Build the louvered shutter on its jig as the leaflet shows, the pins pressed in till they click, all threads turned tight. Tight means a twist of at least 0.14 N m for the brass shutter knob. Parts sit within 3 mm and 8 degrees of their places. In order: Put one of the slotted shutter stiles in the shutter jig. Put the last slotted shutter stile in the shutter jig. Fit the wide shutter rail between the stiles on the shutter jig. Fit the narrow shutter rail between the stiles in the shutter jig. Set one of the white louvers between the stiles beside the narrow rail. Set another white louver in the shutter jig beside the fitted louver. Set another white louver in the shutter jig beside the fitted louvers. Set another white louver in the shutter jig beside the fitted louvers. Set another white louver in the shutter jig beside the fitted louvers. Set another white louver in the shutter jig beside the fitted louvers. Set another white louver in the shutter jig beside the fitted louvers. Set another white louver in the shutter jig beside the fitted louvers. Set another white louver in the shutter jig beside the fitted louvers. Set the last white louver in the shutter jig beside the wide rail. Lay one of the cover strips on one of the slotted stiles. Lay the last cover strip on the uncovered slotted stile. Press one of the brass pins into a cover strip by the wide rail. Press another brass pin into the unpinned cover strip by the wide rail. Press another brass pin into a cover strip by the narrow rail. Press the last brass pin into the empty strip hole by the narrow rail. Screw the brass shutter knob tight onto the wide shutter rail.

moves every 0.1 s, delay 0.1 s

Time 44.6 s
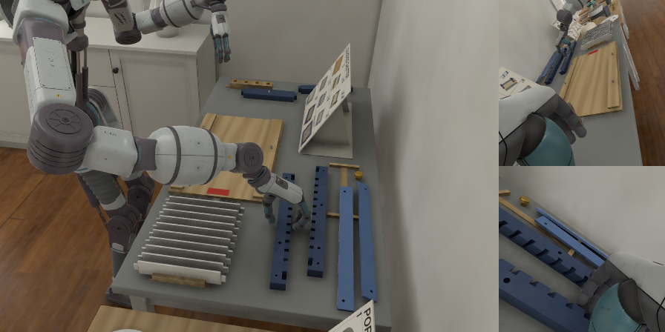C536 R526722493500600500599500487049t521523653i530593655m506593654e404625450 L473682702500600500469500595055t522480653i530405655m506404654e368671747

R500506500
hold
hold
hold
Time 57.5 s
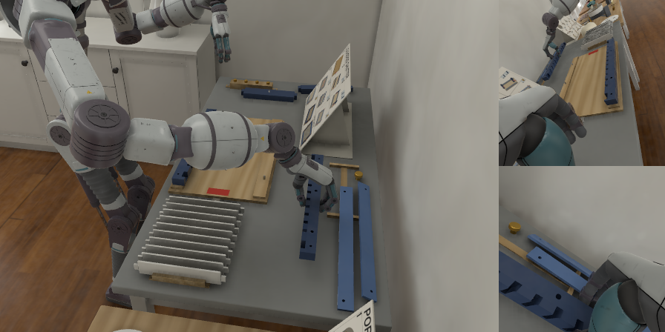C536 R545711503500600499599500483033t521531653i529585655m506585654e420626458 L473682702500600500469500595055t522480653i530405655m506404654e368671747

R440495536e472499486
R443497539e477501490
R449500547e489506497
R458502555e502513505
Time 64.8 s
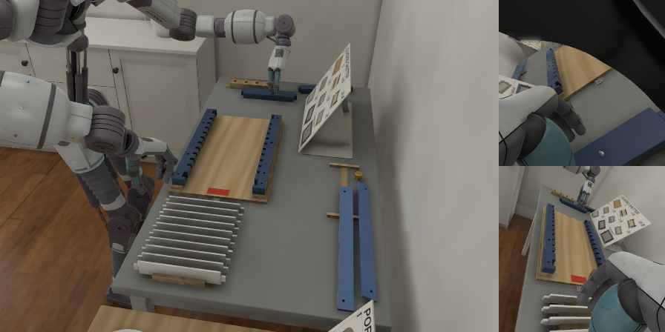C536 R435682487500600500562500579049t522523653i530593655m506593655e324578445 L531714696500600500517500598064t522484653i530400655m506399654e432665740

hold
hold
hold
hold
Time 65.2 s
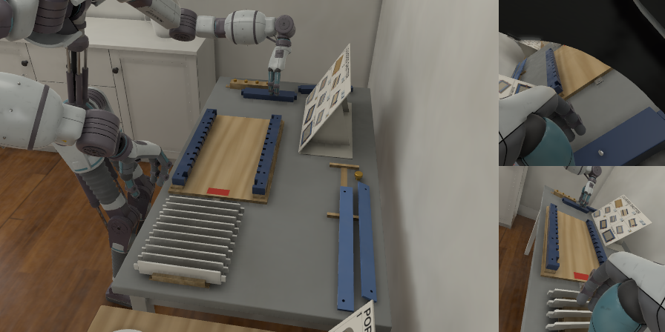C536 R434682485499600500562501579049t522523653i530593655m506593654e323577446 L531715696500600500517500598064t522484653i530400655m506399654e432665740

hold
R499500499
hold
hold
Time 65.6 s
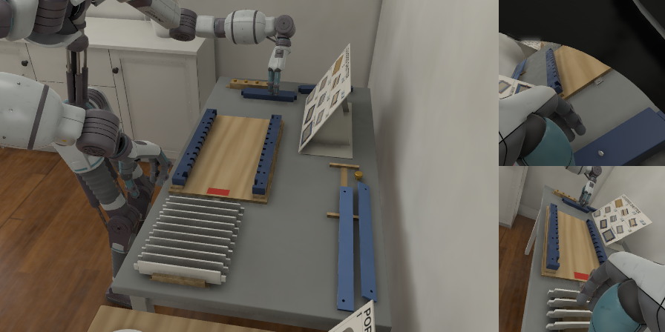C536 R433682485499600500562501579049t522523653i530593655m506593654e323577446 L530715696500600500517500598064t522484653i530400655m506399654e432665740

hold
Le500495502
Le502485510
Le503475518
Le504472521
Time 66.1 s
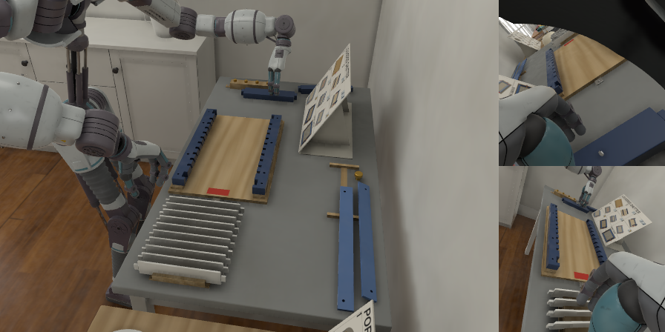C536 R433682485500600499562501579049t522523653i530593655m506593654e322577446 L531714696500600500518500598064t522484653i530400655m506399654e432662742

Le505472521
Le506472519
Le506472516
L501498501e506472514
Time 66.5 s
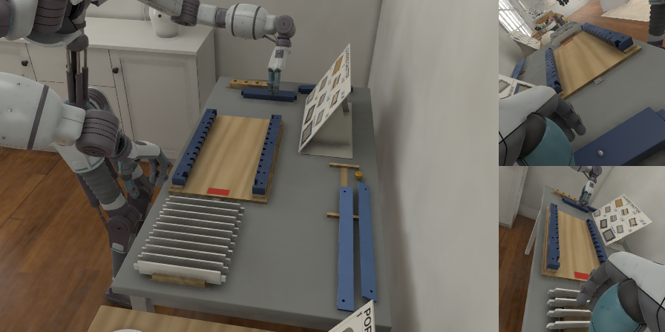C536 R433682485499600500562501579049t522523653i530593655m506593654e323577446 L530715696499600501518500598064t522484653i530400655m506399654e434651750

Le507474512
Le507475511
Le507475510
Le507476508
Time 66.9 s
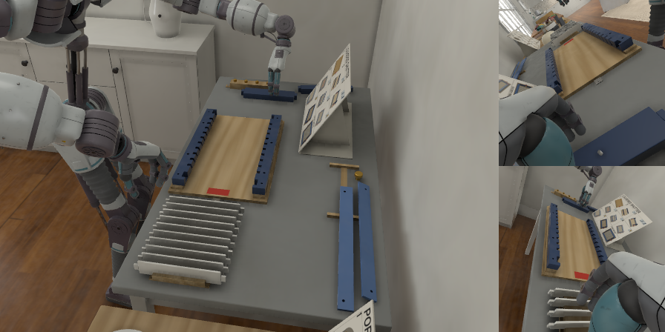C536 R433682485499600500562501579049t522523653i530593655m506593654e323577446 L530715696499600500517500598064t522484653i530400655m506399654e437640755

Le507478506
Le507478506
Le506482504
hold
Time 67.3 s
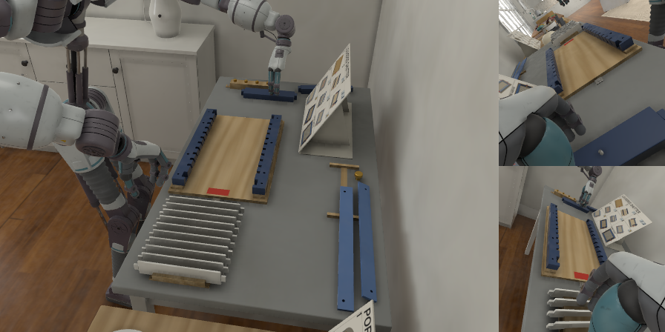C536 R433682485499600499562501579049t522523653i530593655m506593654e322577446 L531714696500600500517500598064t522484653i530400655m506399654e440630758

L501499501
hold
hold
hold
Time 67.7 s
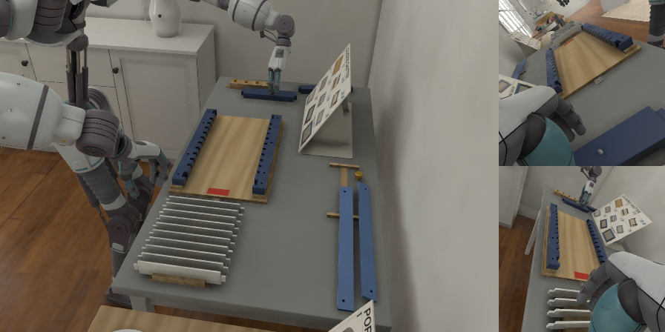C536 R433682485499600500562501579049t522523653i530593655m506593654e323577446 L531715697499600500517500598064t522484653i530400655m506399654e441628758

L498501500500501499500
L497503501
L498508501500501499500
L500513500
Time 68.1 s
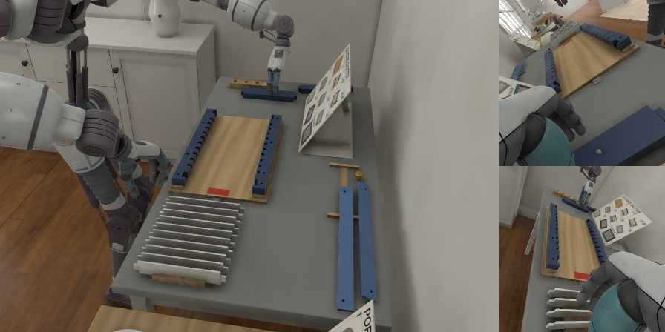C536 R433682485499600500562501579049t522523653i530593655m506593654e322577446 L530715697500600500518500598064t522484653i530400655m506399654e441628759

L500516500
L500514500
L500509500
L500506500
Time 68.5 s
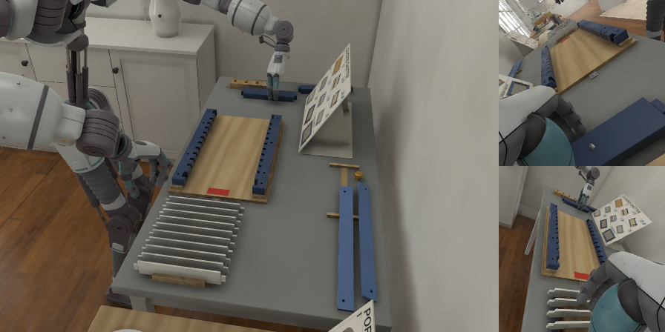C536 R433682485499600499562501579049t522523653i530593655m506593654e322577446 L530721697501600500519500598064t522484653i530400655m506399654e441631757

hold
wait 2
Lt500497500i500502500m500502500
Lt500493500i500505500m500505500
Lt500494500
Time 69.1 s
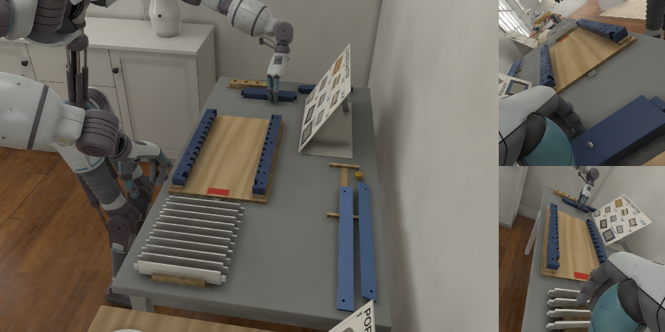C536 R433682485499600499562501579049t522523653i530593655m506593654e322577446 L530722697501600500519500598064t522484653i530400655m506399654e441632757

Lt500496500i500505500m500505500
Lt500502500i500506500m500505500
Li500502500m500505500
Lt500499500m499500500
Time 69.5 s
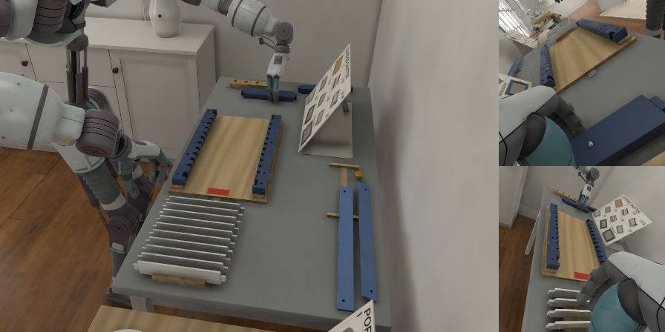C536 R433682485499600499562501579049t522523653i530593655m506593654e322577446 L530722697501600500519500598053t522479653i530406655m506406655e441632757

Lt501484498i500508498m500502499
Lt502469494i500518496m500506498
Lt503462491i500524494m501512497
L500498500t503465491m500512497
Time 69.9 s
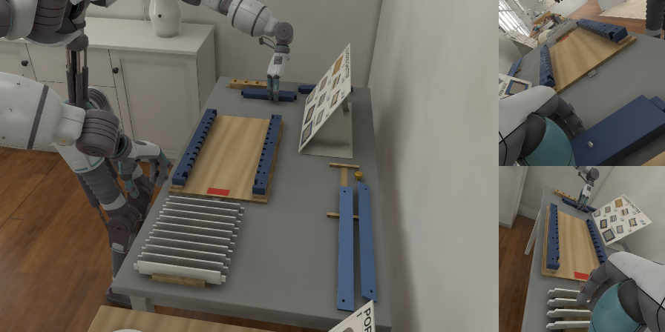C536 R433682485499600499562501579049t522523653i530593655m506593654e322577446 L530722697501600500519500598050t522478653i530408654m506407654e441632757

L500486498t503463490i499526493m500514496
L499472494
L495465480
L489467463e500487505
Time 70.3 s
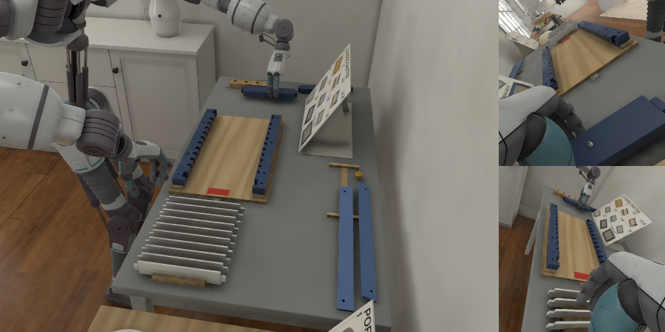C536 R433682485499600499562501579049t522523653i530593655m506593654e322577446 L530717696501600500519500598049t521477653i529408654m505408654e440629758

L485475447e505494500
L484483440e507501496
L482492436e510508491
L483494436e512511488
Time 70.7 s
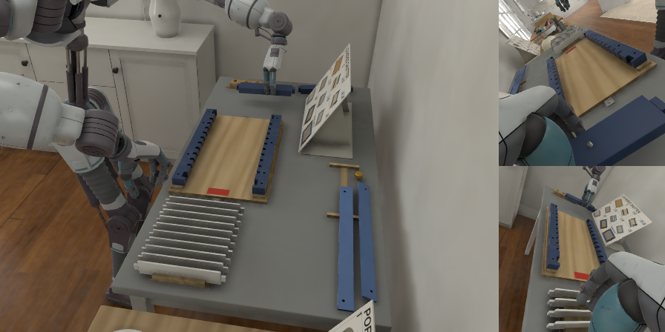C536 R433682485499600500562501579049t522523653i530593655m506593654e323577446 L524707677501600501519499598049t521477653i529408654m505408654e442627759

L483496436e515513484
L482499436e516516482
L482499436e518517479
L481500436e519518477
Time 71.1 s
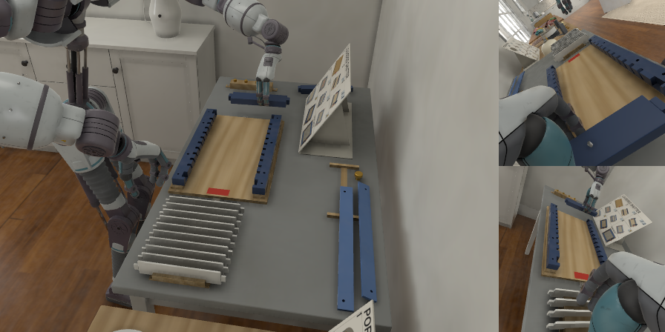C536 R433682485499600499562501579049t522523653i530593655m506593654e322577446 L517705650501600501519499598049t521477653i529408654m505408654e448632752

L482499436e520518474
L482499436e521519470
L482498436e521519467
L481499436e522519465
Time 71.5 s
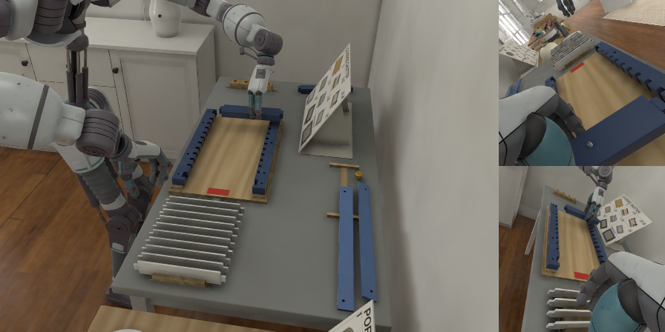C536 R433682485499600499562501579049t522523653i530593655m506593654e322577446 L509706624501600501518499598049t521477653i529408654m505408654e456640741

L482499436499500500500e522519462
L482500436e521519459
L483498436e520518456
L481499437e519517454
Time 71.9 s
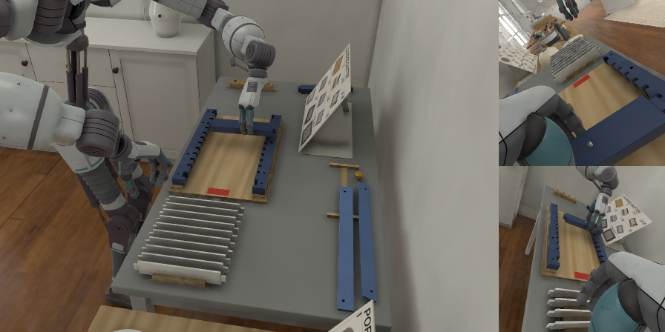C536 R433682485499600499562501579049t522523653i530593655m506593654e322577446 L502705598501600500518499598049t521477653i529408654m505408654e465648725

L481500436e518517451
L482499436e516516449
L482499436e514515447
L482500437e512513446
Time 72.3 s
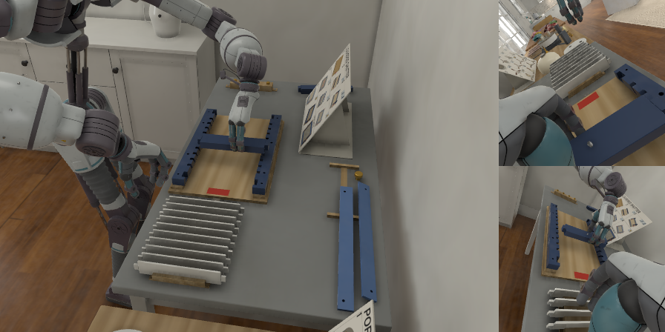C536 R433682485499600499562501579049t522523653i530593655m506593654e322577446 L495706575501600500518500598049t521477653i529408654m505408654e473654704

L482501438e510512445
L483502442e506510448
L486505454e502509458
L491507468e500507472
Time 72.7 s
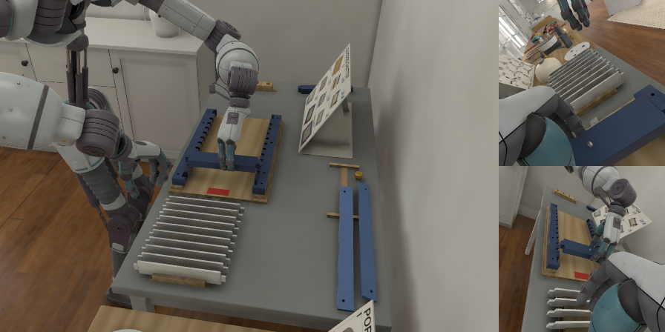C536 R433682485499600499562501579049t522523653i530593655m506593654e323577446 L486706546500600501518499598049t521477653i529408654m505408654e477659681

L496506485
L499502496
hold
hold
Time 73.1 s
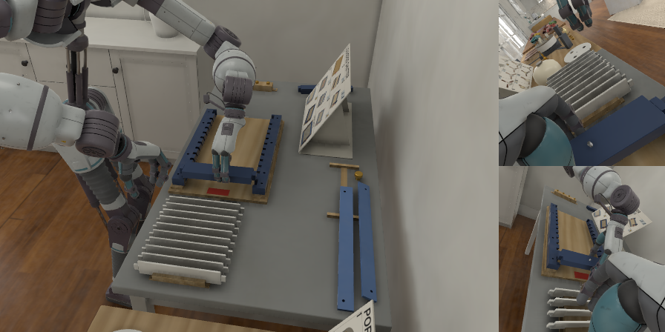C536 R433682485499600500562501579049t522523653i530593655m506593654e322577446 L484708537501600500518500598049t521477653i529408654m505408654e477661673

hold
hold
L503502501500500499500
L505504501500500498500
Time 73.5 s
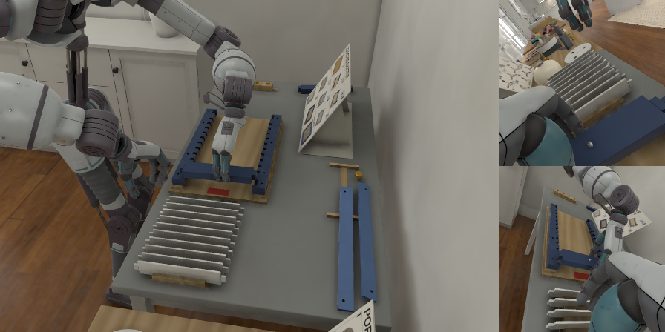C536 R433682485499600500562501579049t522523653i530593655m506593654e322577446 L484708537501600500518500598049t521477653i529408654m505408654e477661674

L503505501500500498500
L500505501
L498505501
L498505500
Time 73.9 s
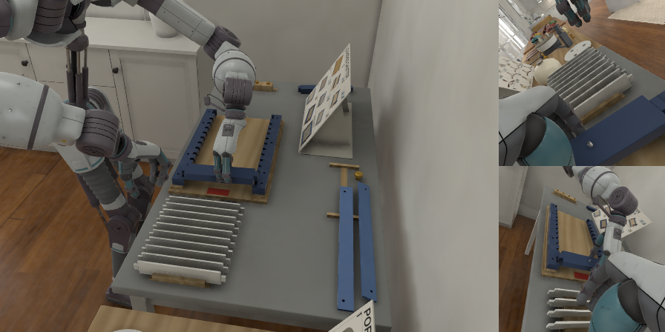C536 R433682485499600499562501579049t522523653i530593655m506593654e322577446 L485710538503600500518500598049t521477653i529408654m505408654e476662674

L499507500500500502500
L500509500500500504500
L501507500
hold
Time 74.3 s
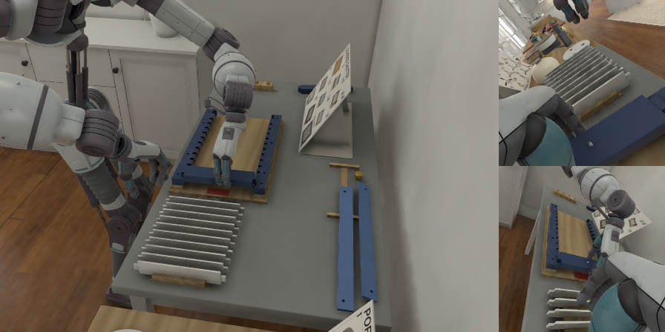C536 R433682485499600499562501579049t522523653i530593655m506593654e322577446 L485713538501600500518500598049t521477653i529408654m505408654e475663674

hold
hold
L500505500501500501500
L501510500
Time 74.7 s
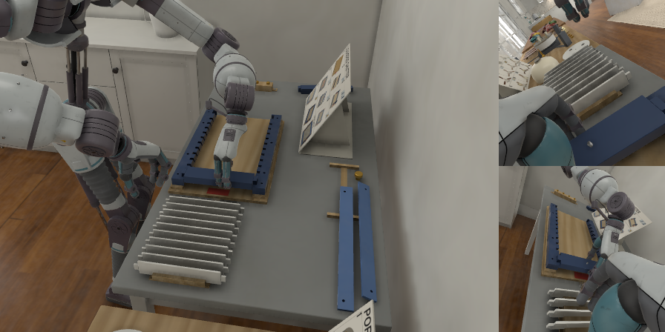C536 R433682485499600499562501579049t522523653i530593655m506593654e322577446 L485714538500600500518500598049t521477653i529408654m505408654e475663674

L500510499500500501500
L501507499
L500503500
hold
